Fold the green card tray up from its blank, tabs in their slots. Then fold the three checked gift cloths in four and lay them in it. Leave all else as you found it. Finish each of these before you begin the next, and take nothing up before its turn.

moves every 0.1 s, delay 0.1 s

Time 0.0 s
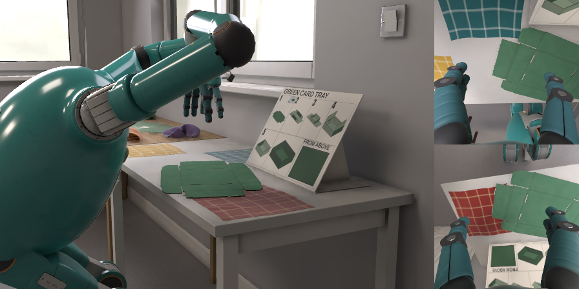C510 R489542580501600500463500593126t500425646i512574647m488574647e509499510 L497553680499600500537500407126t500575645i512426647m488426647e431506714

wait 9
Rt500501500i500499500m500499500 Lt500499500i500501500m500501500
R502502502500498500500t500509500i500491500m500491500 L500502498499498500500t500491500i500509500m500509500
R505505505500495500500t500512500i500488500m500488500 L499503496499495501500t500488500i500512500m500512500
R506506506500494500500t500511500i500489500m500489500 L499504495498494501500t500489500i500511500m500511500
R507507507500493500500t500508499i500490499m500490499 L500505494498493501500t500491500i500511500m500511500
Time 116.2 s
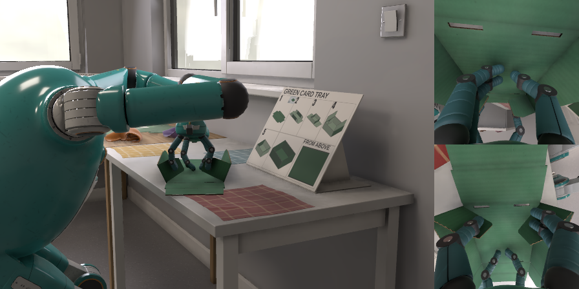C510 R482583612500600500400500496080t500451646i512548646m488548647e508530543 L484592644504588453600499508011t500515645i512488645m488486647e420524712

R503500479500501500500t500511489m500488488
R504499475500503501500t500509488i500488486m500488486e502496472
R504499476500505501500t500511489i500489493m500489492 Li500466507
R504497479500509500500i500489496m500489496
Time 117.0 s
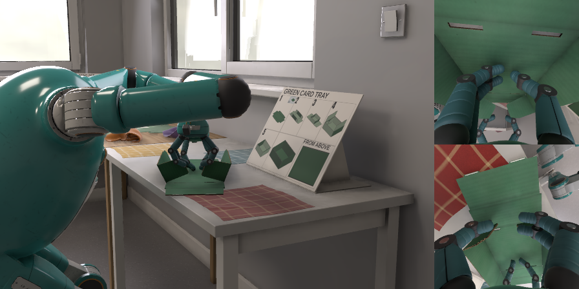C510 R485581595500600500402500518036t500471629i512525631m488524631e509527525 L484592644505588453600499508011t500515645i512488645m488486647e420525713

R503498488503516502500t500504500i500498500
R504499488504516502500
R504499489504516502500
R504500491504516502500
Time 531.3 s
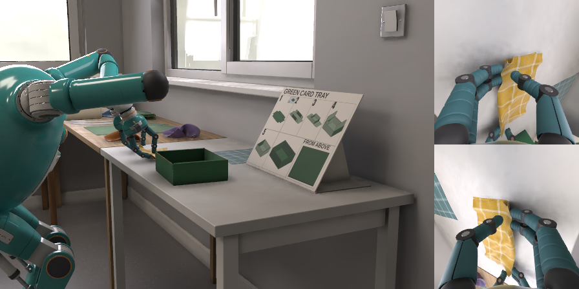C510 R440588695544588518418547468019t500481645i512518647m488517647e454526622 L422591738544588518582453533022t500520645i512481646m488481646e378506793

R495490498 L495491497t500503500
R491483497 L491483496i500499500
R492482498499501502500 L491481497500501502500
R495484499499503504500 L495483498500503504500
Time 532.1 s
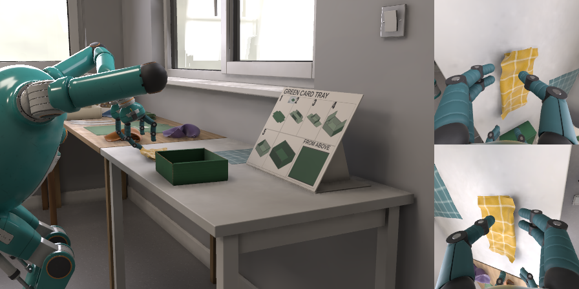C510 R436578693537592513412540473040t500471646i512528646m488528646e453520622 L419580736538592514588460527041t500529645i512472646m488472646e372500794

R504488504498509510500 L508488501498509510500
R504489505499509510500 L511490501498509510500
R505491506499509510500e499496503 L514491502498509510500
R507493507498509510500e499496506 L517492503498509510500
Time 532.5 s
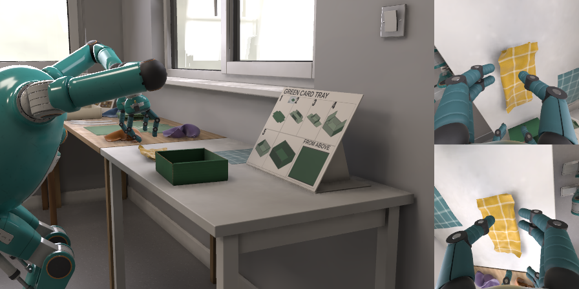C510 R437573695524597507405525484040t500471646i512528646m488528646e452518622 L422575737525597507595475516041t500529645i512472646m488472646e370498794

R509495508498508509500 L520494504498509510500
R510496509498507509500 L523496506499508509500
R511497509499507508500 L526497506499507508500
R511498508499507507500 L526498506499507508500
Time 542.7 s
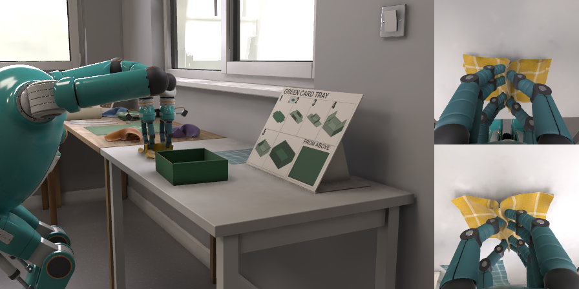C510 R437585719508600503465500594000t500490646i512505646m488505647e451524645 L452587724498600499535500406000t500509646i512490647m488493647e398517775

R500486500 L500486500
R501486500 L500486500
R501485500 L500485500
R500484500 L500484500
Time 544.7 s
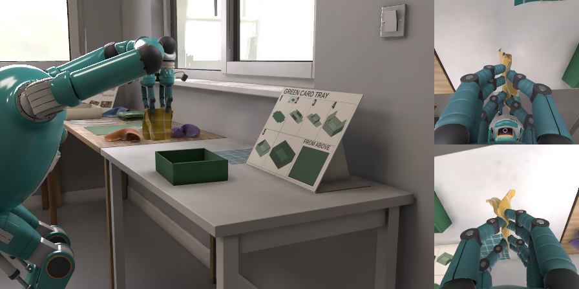C510 R438551717508600503465500594000t500490646i512504646m488505647e447507643 L453553722498600499535500406000t500509646i512490647m488493647e395501769

R501488498 L501489498
R501489498 L501490498
R501490498 L501490498
R501491499 L501491499
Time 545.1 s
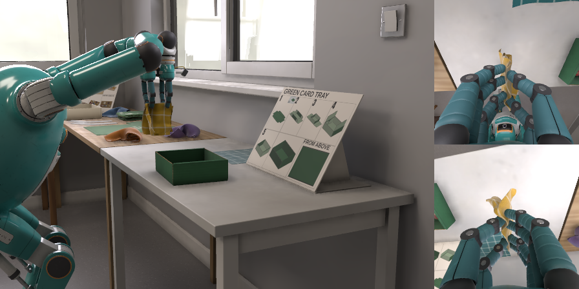C510 R439546716508600503465500594000t500490646i512504646m488505647e446505643 L453548721498600499535500406000t500509646i512490647m488493647e395499767

R501493499 L500493499
R500496499 L500496500e501503500
L500498500
hold
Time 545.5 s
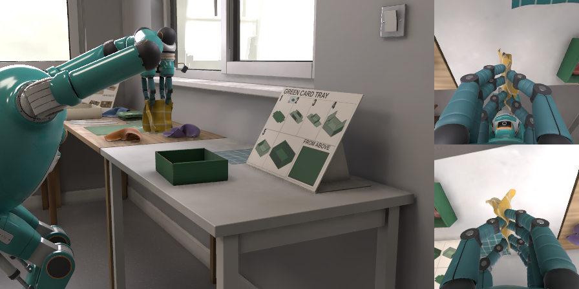C510 R439544716508600503465500594000t500490646i512504646m488505647e446504643 L453546721498600499535500406000t500509646i512490647m488493647e395499766

hold
R500500500
hold
hold
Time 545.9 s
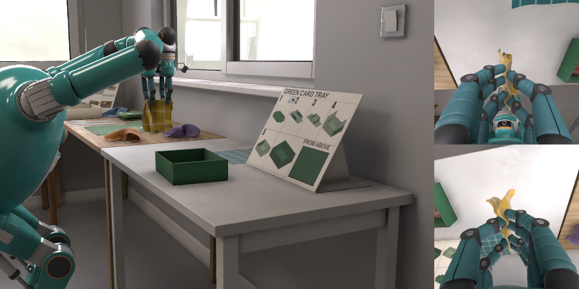C510 R439544716508600503465500594000t500490646i512504646m488505647e446504643 L453546721498600499535500406000t500509646i512490647m488493647e395499766

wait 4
B500498500
B500495500
B500491500
B500488500
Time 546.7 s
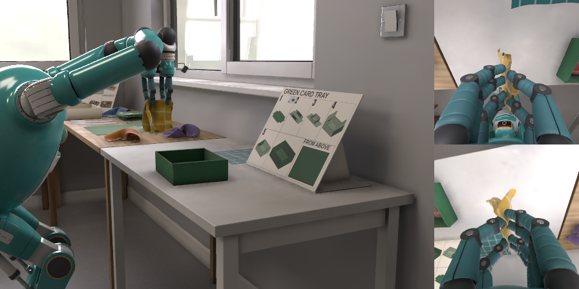C510 R439544715508600503465500594000t500490646i512504646m488505647e446504642 L453546720498600499535500406000t500509646i512490647m488493647e396499766

B500484500
B500481500
B500478500
B500475500
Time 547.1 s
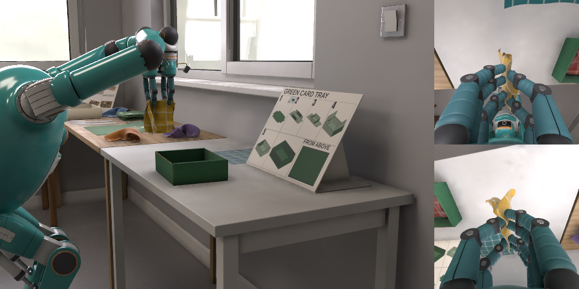C510 R442544709508600503465500594000t500490646i512504646m488505647e449504636 L456546714498600499535500406000t500509646i512490647m488493647e398499760

B501472500
B501469500
B500467500
B500466501
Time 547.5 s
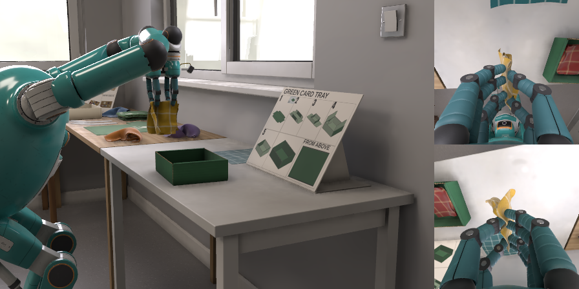C510 R446544698508600503465500594000t500490646i512504646m488505647e453504625 L460546703498600499535500406000t500509646i512490647m488493647e403499749

B500465501
B500463500
B500462500
B501461500
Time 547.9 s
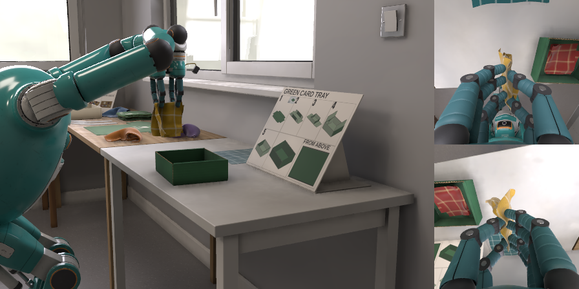C510 R452544684508600503465500594000t500490646i512504646m488505647e459504611 L466546689498600499535500406000t500509646i512490647m488493647e408499735

B501461500
B500461500
B500461500
B500462500
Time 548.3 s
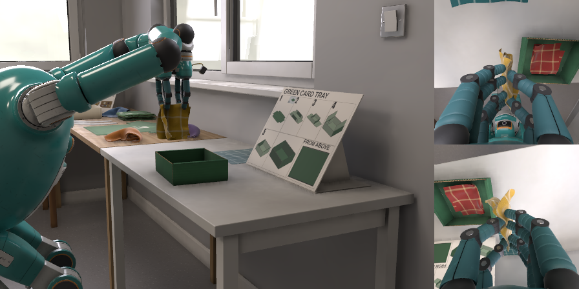C510 R459544668508600503465500594000t500490646i512504646m488505647e465504595 L473546674498600499535500406000t500509646i512490647m488493647e415499719

B500463500
B501464500
B501465500
B500467500
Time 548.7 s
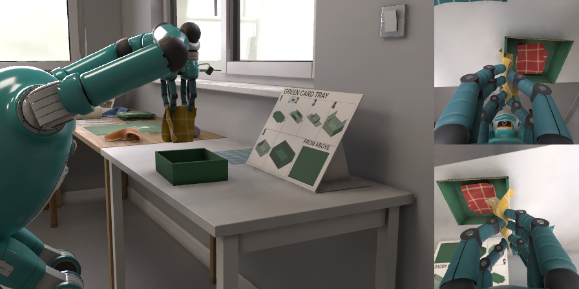C510 R465544653508600503465500594000t500490646i512504646m488505647e472504580 L478546659498600499535500406000t500509646i512490647m488493647e421499704

B500470501
B500472501
B500475500
B500478500
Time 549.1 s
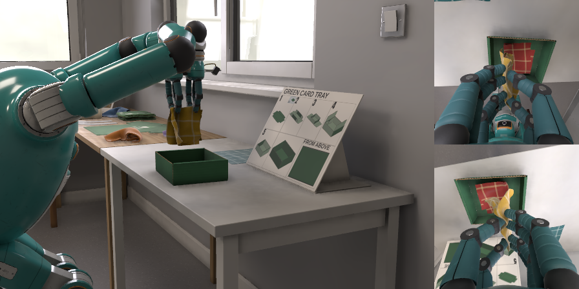C510 R470544641508600503465500594000t500490646i512504646m488505647e477504568 L483546646498600499535500406000t500509646i512490647m488493647e426499692

B500481500
B500484500
B500487500
B500490500
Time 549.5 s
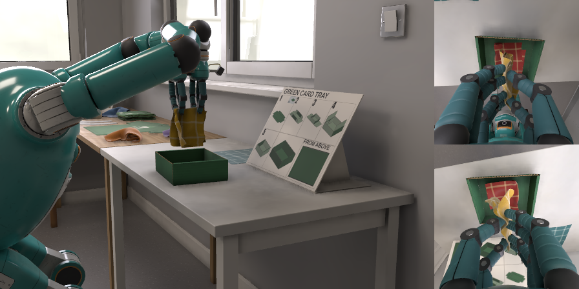C510 R473544633508600503465500594000t500490646i512504646m488505647e480504560 L487546638498600499535500406000t500509646i512490647m488493647e429499684

B500494500
hold
hold
hold
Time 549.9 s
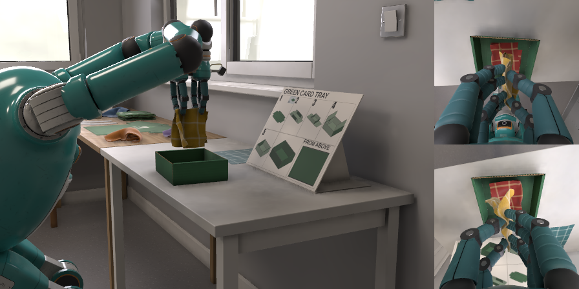C510 R474544630508600503465500594000t500490646i512504646m488505647e481504557 L488546636498600499535500406000t500509646i512490647m488493647e430499681

hold
hold
hold
hold
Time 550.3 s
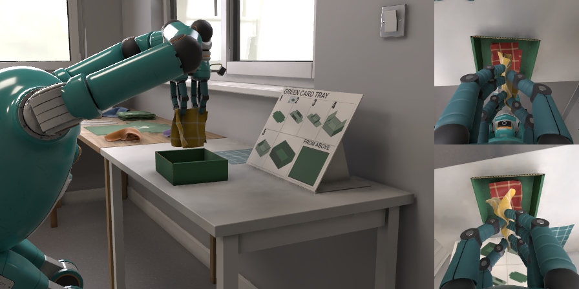C510 R474544630508600503465500594000t500490646i512504646m488505647e481504557 L488546636498600499535500406000t500509646i512490647m488493647e430499681

hold
hold
hold
hold
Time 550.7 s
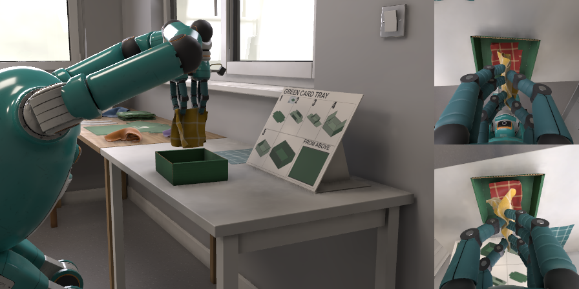C510 R474544630508600503465500594000t500490646i512504646m488505647e481504557 L488546636498600499535500406000t500509646i512490647m488493647e430499681

hold
hold
hold
R500504499 L500504499
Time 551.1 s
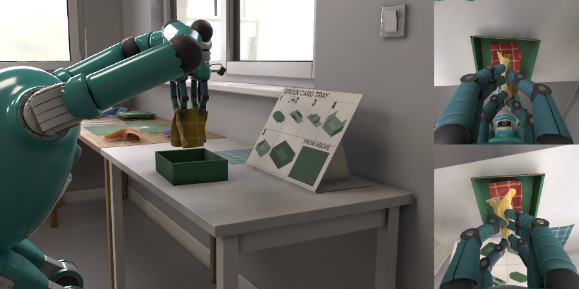C510 R474544630508600503465500594000t500490646i512504646m488505647e481504557 L488546636498600499535500406000t500509646i512490647m488493647e430499681

R501509498499500500500 L501509498499500500500
R502512498 L502512498
R501513498499500499500 L502512498499500499500
R501513496499500499500 L501513497499500499500
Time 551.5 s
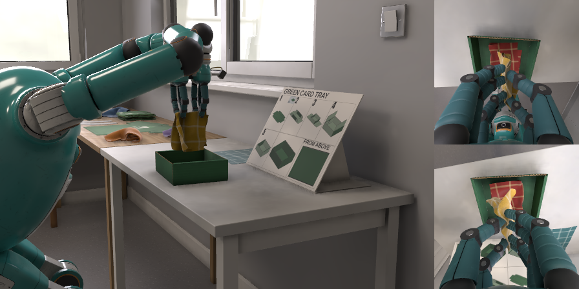C510 R474547630508600502465501594000t500490646i512504646m488505647e482505557 L488549635498600498535499406000t500509646i512490647m488493647e430501682

R501513495498500500500 L501513496498500499500
R502512495498500500500 L502512496498500499500
R502511496497500499500 L503511496497500499500
R502510495496500498500 L503510495496500499500
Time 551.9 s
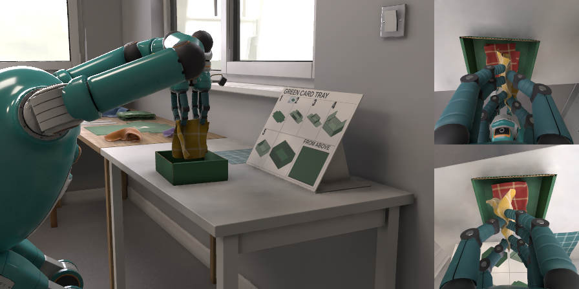C510 R475552628509600500465503593000t500490646i512504646m488505647e483508556 L489554633499600496535496407000t500509646i512490647m488493647e431504683

R502509494495500498500 L502509494495500498500
R502508493495500498500 L502508493494500498500
R502507493494500498500 L503507493494500498500
R503507493494500498500e498496503 L503506493494500498500
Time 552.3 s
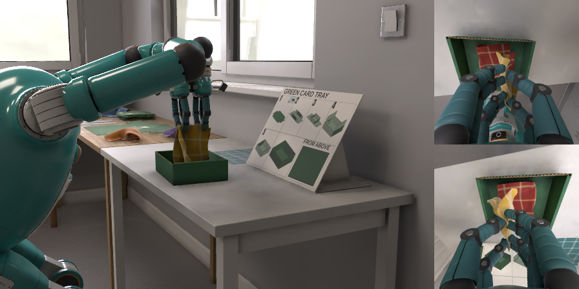C510 R476556625512599493465511593000t500490646i512504646m488505647e483509557 L490558631501599489535489407000t500509646i512490647m488493647e431507685

R503506493494500498500e497493502 L502507494494500498500
R502506494495500498500e497493502 L502507494495500498500
R502506494495500498500e497493501 L503506494495500498500
R502506494496500498500 L503505495495500498500
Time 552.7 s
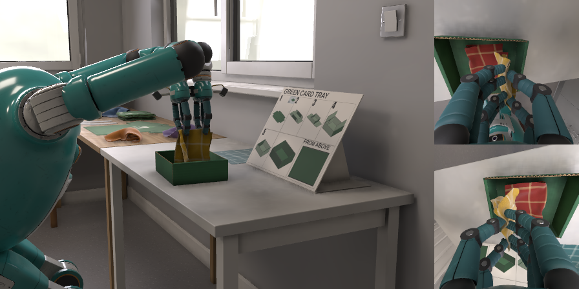C510 R477559622515598485465519592000t500490646i512504646m488505647e482507558 L491561628504598481535480408000t500509646i512490647m488493647e431510687

R502505495496500498500 L502506496496500498500
R501505496496500499500 L501505496497500498500
R501504497497500499500 L501504497497500499500
R501502498 L501502498
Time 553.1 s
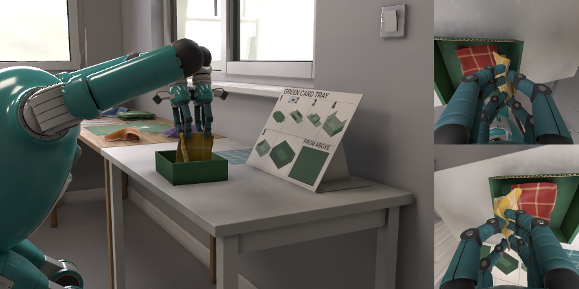C510 R478561620517596479466526590000t500490646i512504646m488505647e481506559 L492564625507596475534474410000t500509646i512490647m488493647e431512689

hold
hold
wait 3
R498501503499500500500 L499501503
R497502505 L498502506
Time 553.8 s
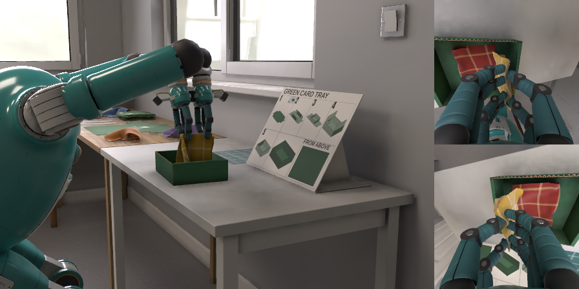C510 R478562619518596478466527590000t500490646i512504646m488505647e482506559 L492564625507596473534472410000t500509646i512490647m488493647e431513689

R497503507 L498503508499500500500
R497503508 L497503508
R497504509499500500500 L497503508499500499500
R496504509499500499500 L497504509
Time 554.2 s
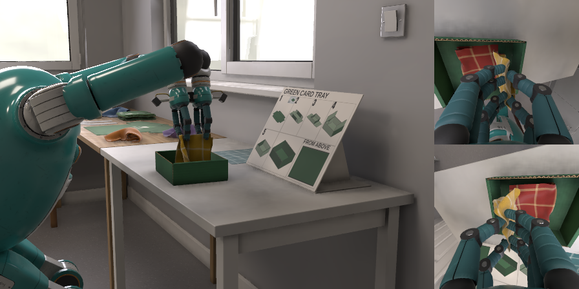C510 R477563622518596477466528590000t500490646i512504646m488505647e481507563 L491565628507596472534472410000t500509646i512490647m488493647e429514692

R496505509 L497504511
R496505510 L496505511499500500500
R496506511499500500500 L496506510
R496506511 L496506511
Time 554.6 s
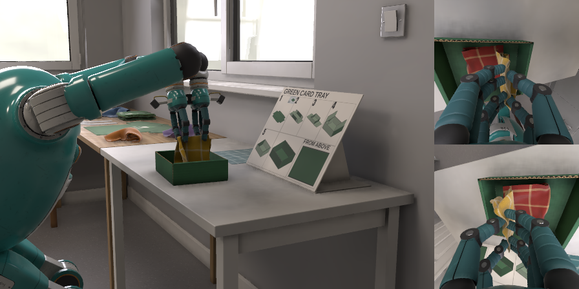C510 R476565626519595476466529590000t500490646i512504646m488505647e480508567 L489567632508595471534470411000t500509646i512491647m488493647e427515696

R495507511 L496506511
R496507511 L496507511499501500500
R496508511499500500500 L496508511
R496509511e494502512 L496508512e493500509
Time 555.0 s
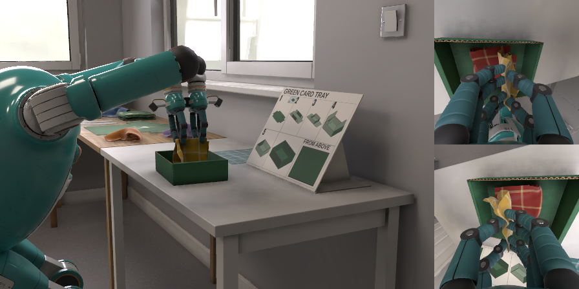C510 R474568631519595475466530589000t500490646i512504646m488505647e478510573 L488570636508595470533469411000t500509646i512491647m488493647e424517700

R495509511 L496508511
R495508511501500500500 L496508511
R496509511 L496510512501499500500
R496510511501500500500 L496510512
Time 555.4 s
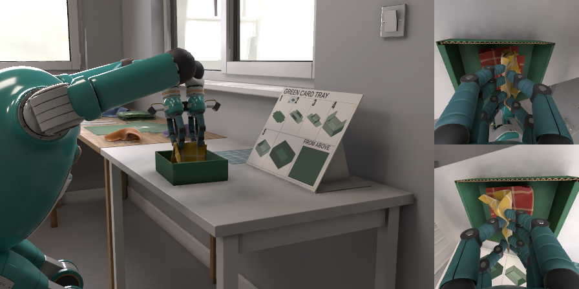C510 R472572636519595474466531589000t500490646i512504646m488505647e476512578 L486573641508595470533469411000t500509646i512491647m488493647e421518704

R495510511502500500500 L496510511501500500500
R496509510 L497509510501500501500
R497509507 L498509507502500501500
R498509504501500501500 L498509505
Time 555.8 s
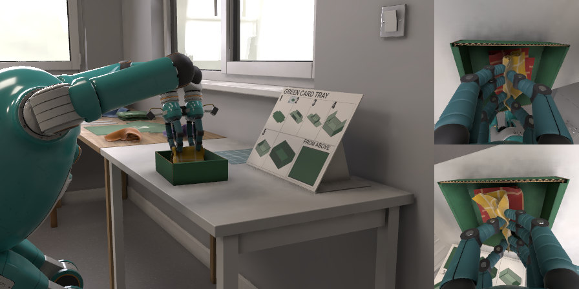C510 R470576641518595476466529590000t500490646i512504646m488505647e474514582 L484578646508596471534471411000t500509646i512491647m488493647e419519707

R499508501503500501500 L499508502502500501500
R500508500504500501500 L500508500503500501500
R500507499503500501500 L501507499503500501500
R500506500503500501500 L501506500503500501500
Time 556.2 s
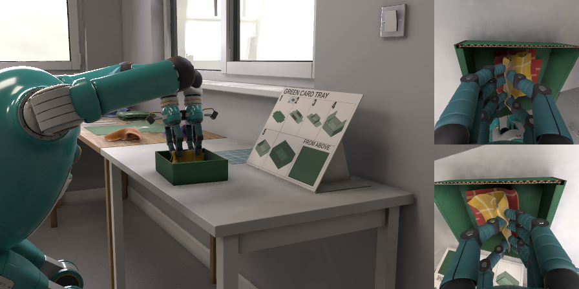C510 R470579642517596479466526590000t500490646i512504646m488505647e475517582 L484581647506597475534474410000t500509646i512491647m488493647e419520706

R500506500503500501500 L500506500503500501500
R500506499502500501500 L500505500503500501500
R500503499501500501500 L500503500
hold
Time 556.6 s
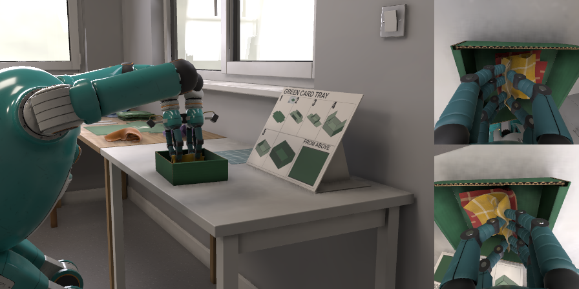C510 R470582642516597483466522591000t500490646i512504646m488505647e477518580 L484584647505598479534479409000t500509646i512490647m488493647e421521705

R499500500
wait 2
R500499500i500493497
Rt500506496i500499498m500497497 L501499500t500493496i500504497m500504497
R500498501t500494499i500510500m500509499 L501498500t500506498i500494499m500492499
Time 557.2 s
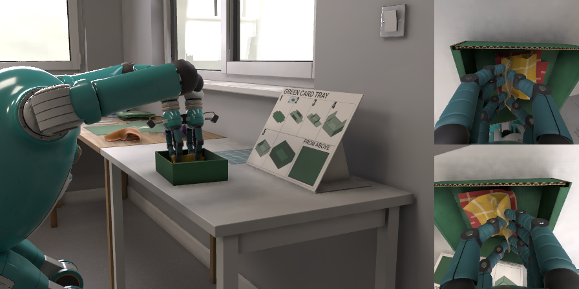C510 R470582642516597483465521591000t500490646i512504646m488505647e477519579 L484584647505598479535479409000t500509646i512490647m488493647e421521705

Rt500486500i500518501m500517500 L500498500t500515500i500487500m500484500
R499498500t500484501i500519501m500519501 L500498501t500517501i500486501m500483501
R499498500t500489501i500513501m500513501 L499497501t500512501m500488501
R499494502i500506500 L499492501m500495500
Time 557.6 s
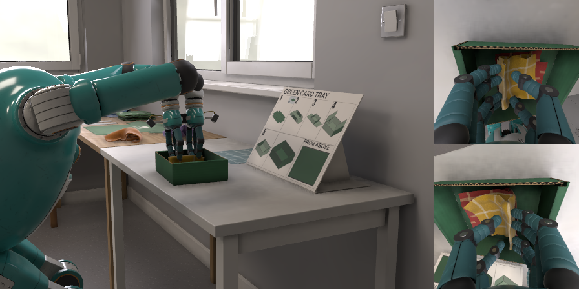C510 R470582642516597483465521591021t500480645i512518646m488518646e477518580 L484584647505598479535479409022t500520645i512481646m488481647e421520705

R499489503 L499487502
R498485503 L499483503
R497484503e496489501 L499481504
R497484502501501500500e496487500 L499481505501498501500
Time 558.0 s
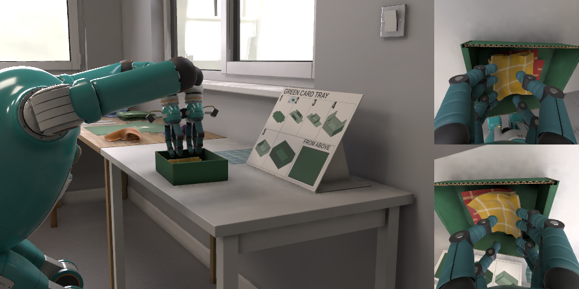C510 R469577643516597483466521591031t500475646i512524647m488524647e476516580 L483578648505598479535479409031t500525646i512476647m488477647e420518705

R498483501502502500500 L499482505502495501500
R499483498503504501500 L500483505503493502500
R499483497504505502500 L501483505504492502500
R499484496504506502500 L502484505504492502500
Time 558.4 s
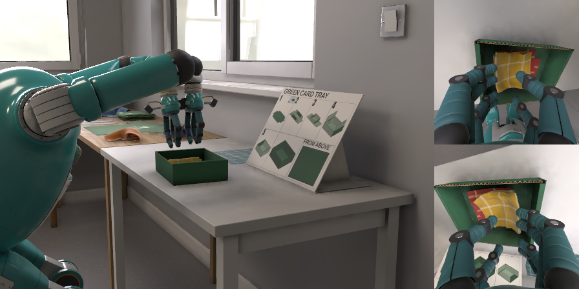C510 R468570643515598486468518593031t500475646i512524647m488524647e475512579 L483570651505598482541482410032t500525646i512476647m488477647e419514705

R499484495505506502500 L503484506504492502500e503487492
R500484493505506502500 L503485507505492503500e502485491
R500485491505506502500 L504486507505492503500e504490491
R501487490504506501500 L505488506504492502500e504493492
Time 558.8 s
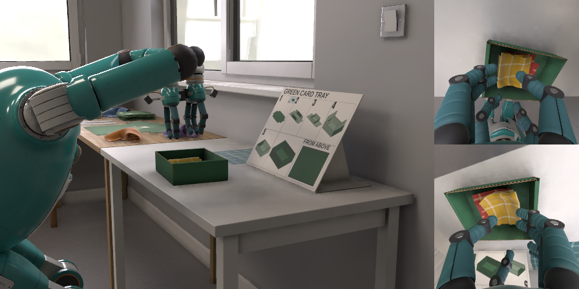C510 R467563641511599492476511597031t500475646i512524647m488524647e477508573 L484564654503599489552489415032t500525646i512476647m488477647e420509701

R501488490504506501500 L505490506504493502500
R501490490504505502500 L505493506504493502500
R501492489504504502500 L505495506503494502500
R502494489503504501500 L505497505502494501500
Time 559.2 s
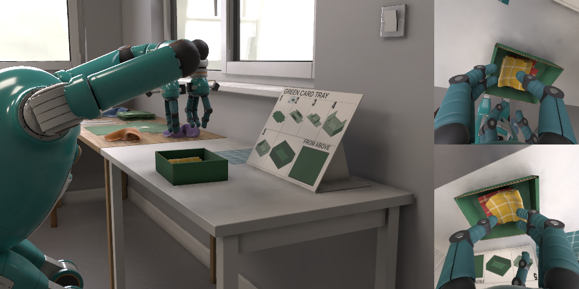C510 R468558637508600498484504599031t500475646i512524647m488524647e479506566 L486559657501600496561496421032t500525646i512476647m488477647e422506698

R502495491502503501500 L503498504502495501500
R501497495501502501500 L502499503
hold
hold
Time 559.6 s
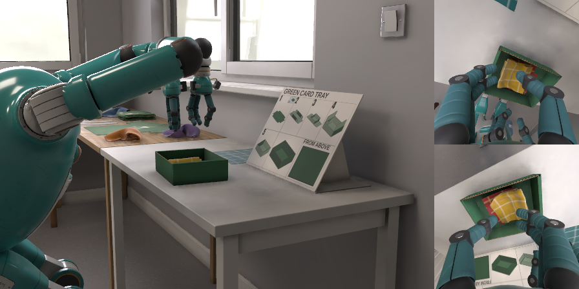C510 R468556633507600501489500599031t500475646i512524647m488524647e481506561 L488558658499600498566499425032t500525646i512476647m488477647e423506696

hold
B501501500
B502505500
B504510500
B507514500
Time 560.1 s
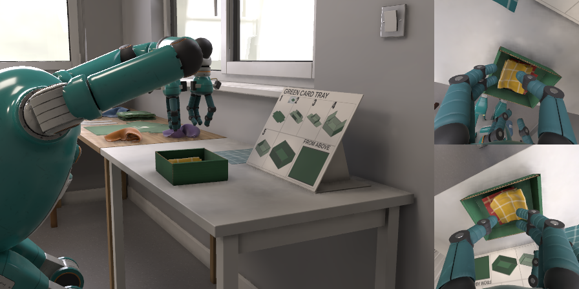C510 R468556634507600501489500599031t500475646i512524647m488524647e481506562 L488558659499600498566499425032t500525646i512476647m488477647e423506697

B509519500
B511523500
B513527500
B515530500
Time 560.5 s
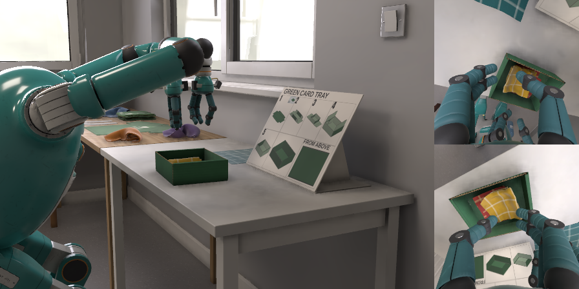C510 R469556642507600501489500599031t500475646i512524647m488524647e481506570 L489558668499600498566499425032t500525646i512476647m488477647e424506706

B516533500
B517535500
B517537499
B517537499
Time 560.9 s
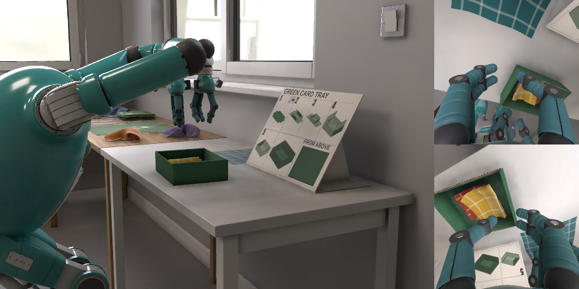C510 R470556658507600501489500599031t500475646i512524647m488524647e483506586 L490558683499600498566499425032t500525646i512476647m488477647e425506721

B518537500
B518537500
B517535500
B516533500
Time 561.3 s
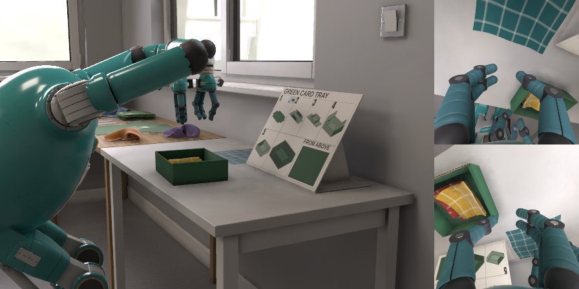C510 R471556676507600501489500599031t500475646i512524647m488524647e484506603 L491558701499600498566499425032t500525646i512476647m488477647e426506739

B515531500
B513528500
B511524500
L500499499501500500500 B509520500
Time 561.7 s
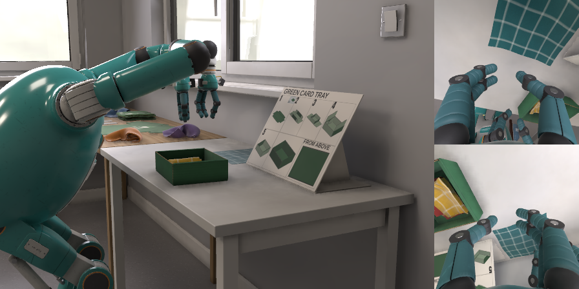C510 R472556691507600501489500599031t500475646i512524647m488524647e485506618 L492558716499600498566499425032t500525646i512476647m488477647e427506754

B508516500
B506511500
B503506500
hold
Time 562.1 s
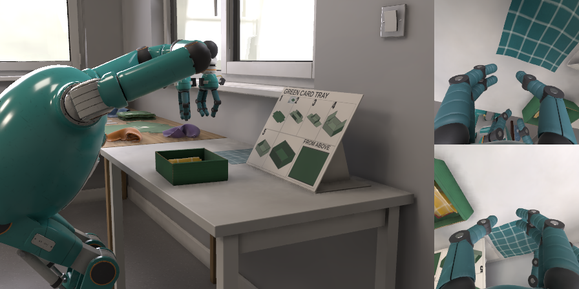C510 R473556699507600501489500599031t500475646i512524647m488524647e485506626 L493558724499600499566500425032t500525646i512476647m488477647e428505762

hold
hold
hold
hold
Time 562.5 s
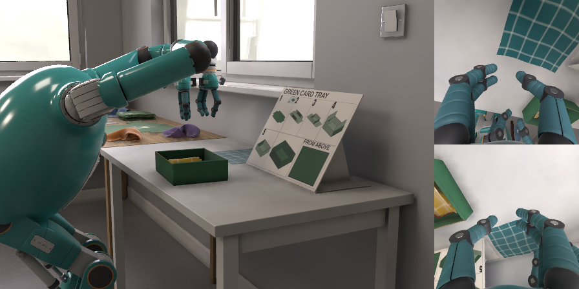C510 R473556699507600501489500599031t500475646i512524647m488524647e485506627 L492558724499600499566500425032t500525646i512476647m488477647e428505762

hold
R503500499500503500500t500499500i500501500m500501500 L501500501500497500500t500501500m500499500
R506500497500506500500 L502500503500494500500
R509501496500508500500 L503501504500492500500
R510501496500508500500 L503501504500491500500
